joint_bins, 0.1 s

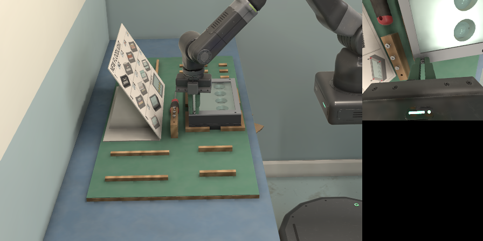R joints -19 54 77 0 49 115, 611 121 86, 0 0 -100, -99 10 0, 8. Torso joints 526. Base. Camera 619 1711 932, 2 -87 -49, -100 -1 -3

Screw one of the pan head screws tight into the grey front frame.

127 128 128 127 128 155 0 128 128 128 128
